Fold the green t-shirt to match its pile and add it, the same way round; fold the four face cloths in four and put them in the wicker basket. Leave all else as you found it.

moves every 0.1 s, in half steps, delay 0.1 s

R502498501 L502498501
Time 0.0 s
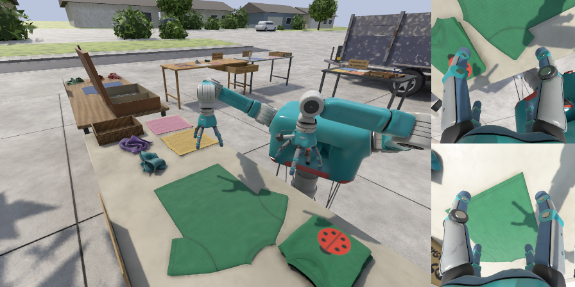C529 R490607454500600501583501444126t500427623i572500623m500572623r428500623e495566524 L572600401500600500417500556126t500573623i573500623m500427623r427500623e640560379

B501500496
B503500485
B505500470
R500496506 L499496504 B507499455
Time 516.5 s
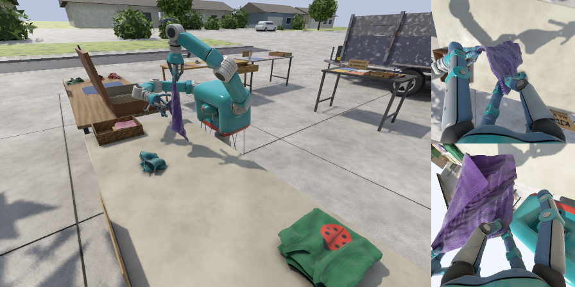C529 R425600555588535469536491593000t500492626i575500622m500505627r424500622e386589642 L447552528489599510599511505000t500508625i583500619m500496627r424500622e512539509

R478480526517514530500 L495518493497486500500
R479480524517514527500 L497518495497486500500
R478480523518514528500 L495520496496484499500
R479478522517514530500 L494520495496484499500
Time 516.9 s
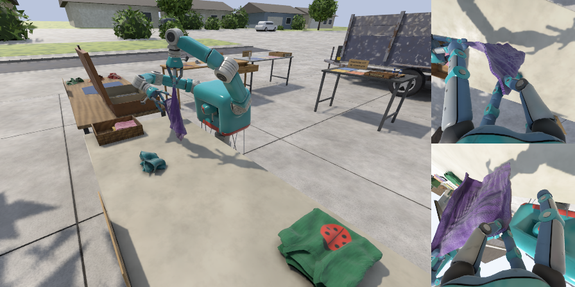C529 R419597560575557466549488586000t500492626i575500622m500505627r424500622e387577649 L445557526488599507598510516000t500508625i583500619m500496627r424500622e513539508

R482478521515512528500 L494520495498486499500
R481478523515514528500 L494522495498486499500
R482478521517514530500 L493522496497484500500
R483476520517514530500 L493522499497484500500
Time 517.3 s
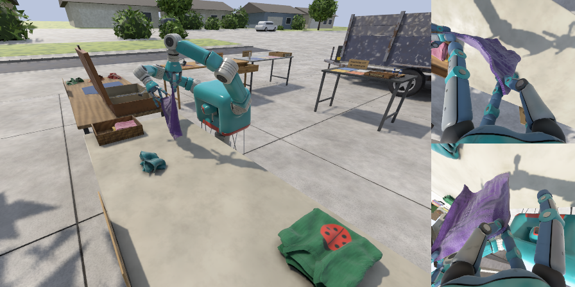C529 R413593565556576467560490579000t500492626i575500622m500505627r424500622e390566653 L443562524489599503596510527000t500508625i583500619m500496627r424500622e513540506

R483476520517514530500 L493522499497486500500
R483476520517514530500 L491524498497486500500
R485478518518514528500e530454499 L490524499498484499500
R486478517517514527500 L492524501498484499500
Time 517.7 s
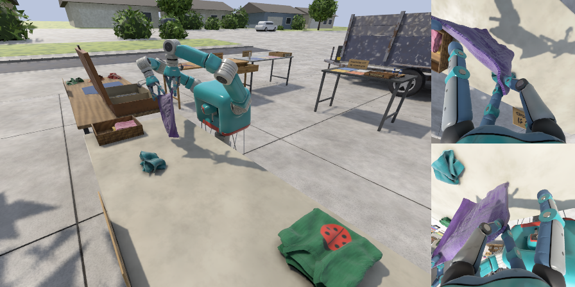C529 R409589569534590473570495571000t500492626i575500622m500505627r424500622e395556654 L441568524489599500592510537000t500508625i583500619m500496627r424500622e512541506

R484476516515512528500 L490524502496486499500
R486476514515512528500 L490526502496486499500e493500505
R488476514517514527500 L490524502498486499500e493500505
R490478512515512526500 L490520502498488499500e492500504
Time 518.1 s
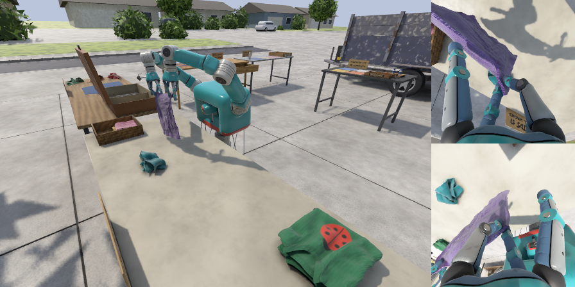C529 R405585572513598482577502564000t500492626i575500622m500504627r424500622e402547653 L439574524490599497587510547000t500508625i583500619m500496627r424500622e511542506

R491482511513510522500 L490518502497490500500
R492484509511508517500 L493516502497490500500
R494488508508506515500 L496512502498492499500
R495488506505506512500 L496508502498494499500
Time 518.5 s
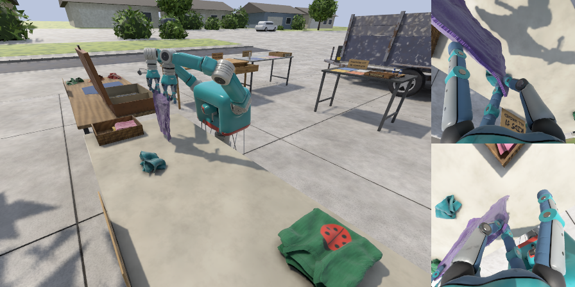C529 R402581574497600491581508558000t500492626i575500622m500504627r424500622e407542650 L436579525491599495583511554000t500508625i583500619m500496627r424500622e509542507

R496492505505504507500 L499504502
R499494504503502503500 L500500500500498500500
hold
L503498500
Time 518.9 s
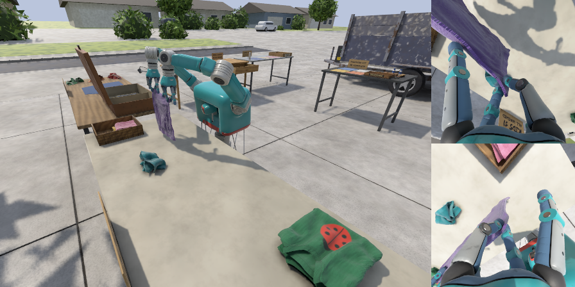C529 R401580575492599494582510556000t500492626i575500622m500504627r424500622e409541649 L435580525491599495582510556000t500508625i583500619m500495627r424500622e508542507

hold
hold
hold
hold
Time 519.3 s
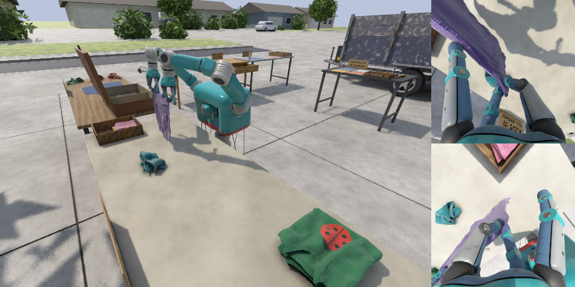C529 R401580575492599494582510556000t500492626i575500622m500504627r424500622e409540649 L435580525491599495582510556000t500508625i583500619m500495627r424500622e508542507

hold
hold
hold
hold
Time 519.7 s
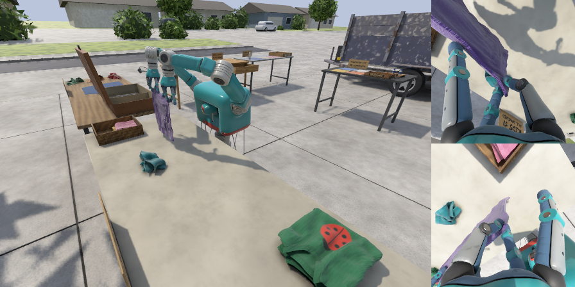C529 R401580575492599494582510556000t500492626i575500622m500504627r424500622e409540649 L435580525491599495582510556000t500508625i583500619m500495627r424500622e508542507

hold
hold
hold
hold
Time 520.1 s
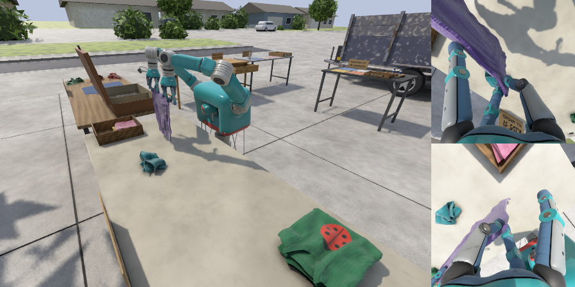C529 R401580575492599494582510556000t500492626i575500622m500504627r424500622e409540649 L435580525491599495582510556000t500508625i583500619m500495627r424500622e508542507

hold
hold
hold
hold
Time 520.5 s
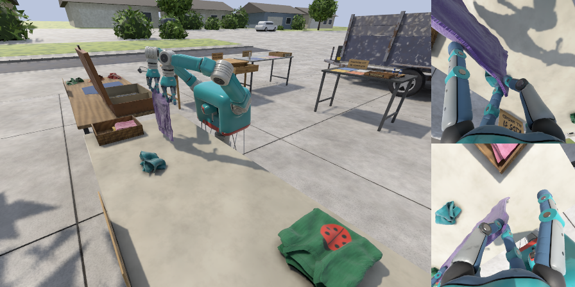C529 R401580575492599494582510556000t500492626i575500622m500504627r424500622e409540649 L435580525491599495582510556000t500508625i583500619m500495627r424500622e508542507

hold
hold
R502502501500500503500 L504498498
R503506503 L506504500497500500500
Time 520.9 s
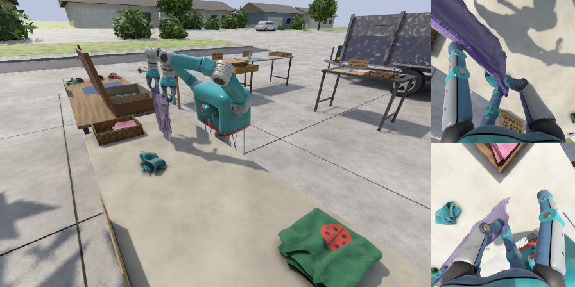C529 R401580575492599494582511556000t500492626i575500622m500504627r424500622e409540649 L435580525491599495582510556000t500508625i583500619m500495627r424500622e508542507

R505514504 L507512501
R505522507499500502500 L510520503497500503500
R508530509497500503500 L513528506497500503500
R514534512 L519530511497500503500
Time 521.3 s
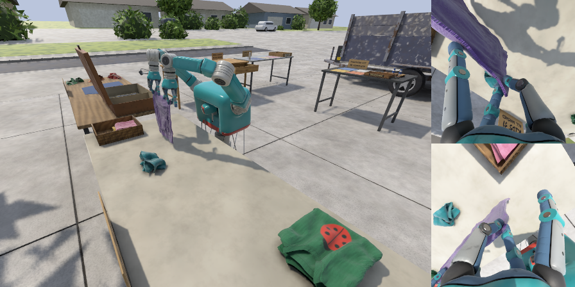C529 R402585575490599493582513556000t500492626i575500622m500504627r424500622e408541650 L436584526489599493582513556000t500508625i583500619m500495627r424500622e509543505

R523534516 L528528516
R530530523 L536526520500500497500
R538526529501500496500 L542524525502500494500
R544526532502500494500 L544524529502500494500e521496494
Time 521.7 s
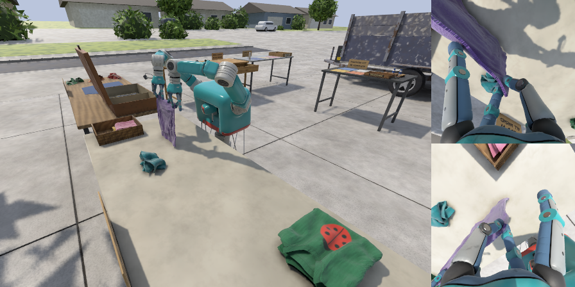C529 R407592579489599493582513556000t500492626i575500622m500504627r424500622e406541654 L442591530490599493582513556000t500508625i583500619m500495627r424500622e512544503

R542528530505500494500 L542526525504500495500e519498495
R539530528505500494500 L540528523504500493500e514502493
R536534525506500492500 L539532522505500491500e508506491
R535536527505500491500 L538534524505500491500e506506490
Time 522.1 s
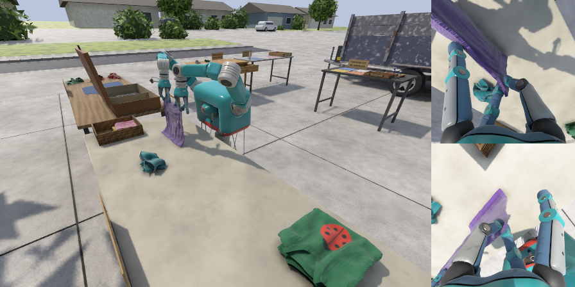C529 R416598585493600495582508556000t500492626i575500622m500504627r424500622e406542658 L450598535494600495582507557000t500508625i583500619m500495627r424500622e516543501

R535538527505500491500 L536536522505500491500e505506491
R535538527506500492500 L536536522505502491500
R533538525506498492500 L534536521505502494500
R532538524505500491500e496504502 L534536518505500494500
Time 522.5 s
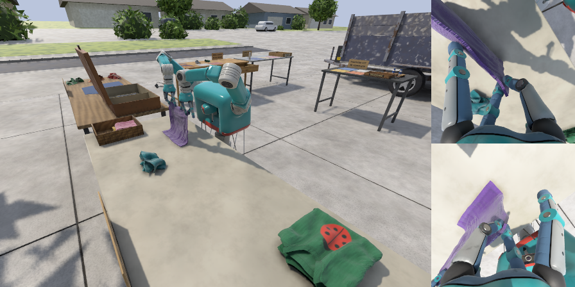C529 R423607590499600499583501556000t500492626i575500622m500504627r424500622e404543659 L458606540500600500583500556000t500508625i583500619m500496627r424500622e517545500

R532538524505500491500 L533536520504500493500
R532538524506500492500 L533538520505500491500
R529538522505500494500 L530536517504500493500
R524534518505500494500 L527530515504500493500
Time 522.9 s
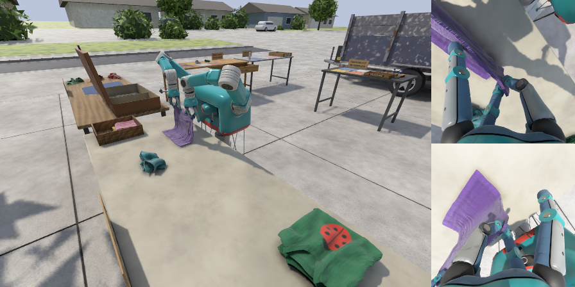C529 R430615594505600503582495556000t500492626i575500622m500504627r424500622e403544659 L464615545505600503582494557000t500508625i583500619m500496627r424500622e516547498

R521526515 L522524514
R517520514504500495500 L518518510503502497500
R512514510 L513512506
R508508506 L509506502501500498500
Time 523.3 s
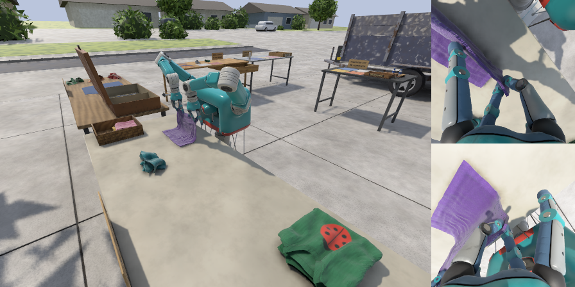C529 R433621597508600505582491556000t500492626i575500622m500504627r424500622e402546658 L468620547508600505582491556000t500508625i583500619m500496627r424500622e515549497

hold
L503498500
hold
hold
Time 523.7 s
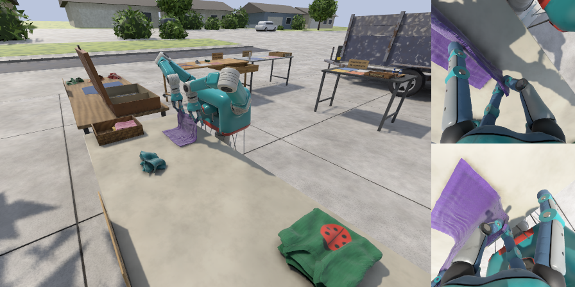C529 R434622597508600505582491556000t500492626i575500622m500504627r424500622e402546657 L468621548508600506582490557000t500508625i583500619m500496627r424500622e515549496

hold
R499502502503498497500 L501500498500502497500e497498503
R496504499504498495500 L498502496501502496500e495500503
R491506495505500494500 L492504491504500493500
R486510491506500490500 L488510487506500490500
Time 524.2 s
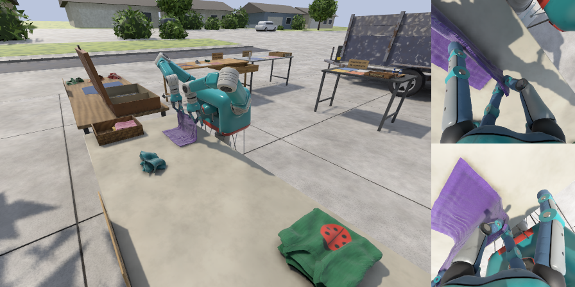C529 R433623597510599507582488556000t500492626i575500622m500505627r424500622e401547657 L468622547510599507582488556000t500508625i583500619m500496627r424500622e514549497

R479516488510500485500 L483516483509500486500
R472522484513500482500 L477520481511502483500
R467526480513500482500 L475524477513502482500
R466530479513500482500 L474528475511500481500
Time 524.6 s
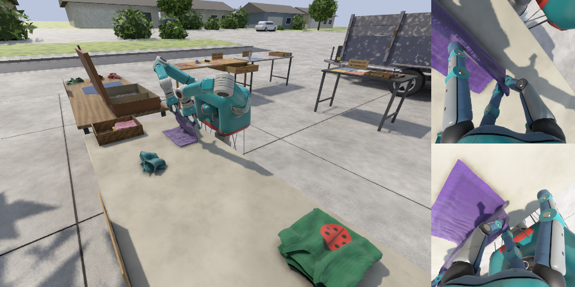C529 R428627593521597514580475555000t500492626i575500622m500504627r424500622e398553653 L463626544520597514580475555000t500508625i583500619m500496627r424500622e510554495

R464532480513498482500 L472530477511500481500
R464534480514498480500 L474532475513502482500
R466536479513500482500 L473534472511502483500e462540502
R466538479511500483500 L473536472511500483500e462540505
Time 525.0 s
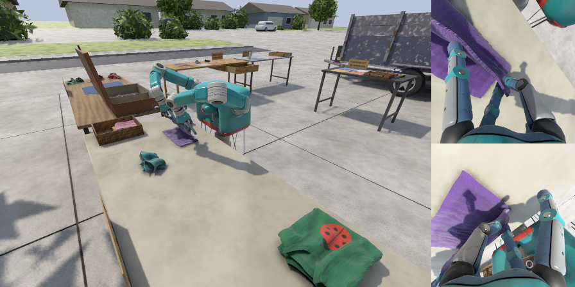C529 R421634588534591523575459552000t500493625i575500622m500504627r424500622e393563646 L457633539533591523575459552000t500508625i583500619m500495627r424500622e502563494

R464542480511500483500t500522486 L474540475511500483500
R466544482512500486500 L474544475510502485500
R467542483510500488500 L475544474507502485500
R469540484509500486500 L478540476507502485500
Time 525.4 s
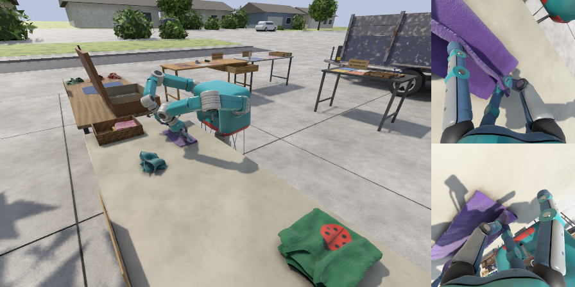C529 R414643583544585530570447548000t500493625i575500622m500504627r424500622e392574638 L450642534544585530570447548000t500508625i584500618m500495627r424500622e494573495

R472536487507500488500 L481536479507502488500
R476530491506500492500 L486528483505500491500
R485520496 L492518488
R490510499501498498500 L498510490500502497500
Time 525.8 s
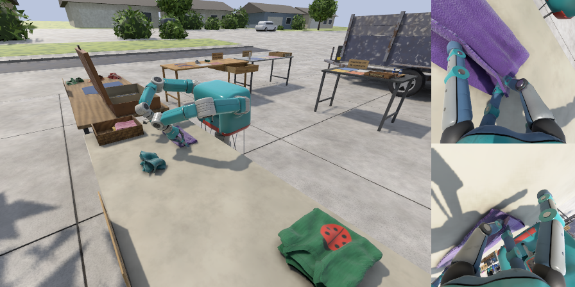C529 R409650580550580534566439545000t500493625i575500622m500504627r424500622e392584631 L446649531550579535565439546000t500508625i584500618m500495627r424500622e487583497

L502504494
hold
hold
hold
Rt500519488i502500499m500471482r499500499 Lt500481488i502500499m500528482r498500499
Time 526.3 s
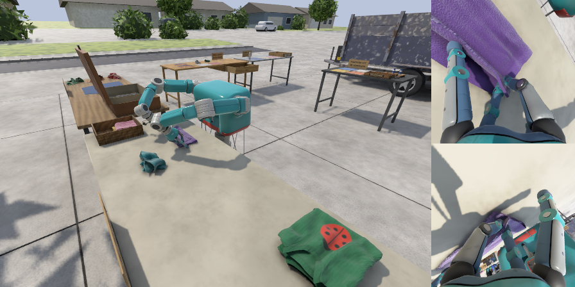C529 R408651580550579535565439545000t500493625i575500622m500504627r424500622e392585629 L445650531550579535565439545000t500508625i584500618m500495627r424500622e486585498

Rt500508493i510500494m500487491r491500495 Lt500492493i504500497m500513491r490500495
Rt500495497i514500492m500507498r483500490 Lt500504497i509500493m500495496r485500491
Rt500491498i518500488m500515498r485500491 Lt500509499i507500494m500488496r486500491
Rt500490499m500513494r489500492 Lt500510500i508500493m500487495r490500493
Rt500493500i508500494m500510497r493500494 Li507500494r492500493
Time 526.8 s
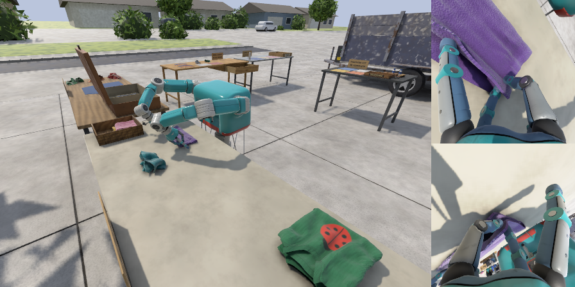C529 R407651580550579535565439545006t500489623i588500615m500508625r410500614e392585629 L446651530551579534565439545006t500511623i590500613m500492624r412500615e486585498

R503498500t500498500i504500497m500504499 Lt500502500i505500496m500495500
Rm500501501
Rr499500499 Lt500499500r498500498
Lm500501501r498500498
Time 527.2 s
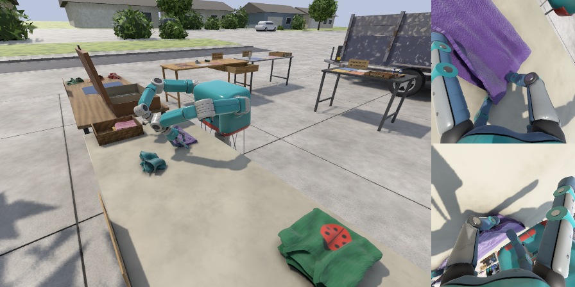C529 R407651580550579535565439545021t500483623i596500609m500517623r404500609e392586629 L446651530551579534565439545022t500518623i597500608m500482622r407500611e486585498

R494496495497500503500 L494496495499500504500r498500498
R480492486492500509500 L480492486494500510500
R471490478489500517500e506484492 L470490480489500517500r496500496
R465490476487500518500e508482494 L465490476487500518500
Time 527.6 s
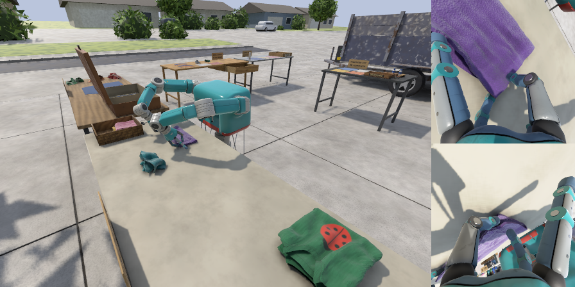C529 R404651578546583532568444547021t500483623i596500609m500517623r404500608e393585629 L443650528547583532568444547020t500517623i597500608m500483623r408500612e486584498

R468488479489502517500e506484492 L467488477489500517500
R473482482489500517500 L473484482489500517500
R480474486487500518500 L480474486487500518500
R486464491487500518500 L486464491487500518500e513462500
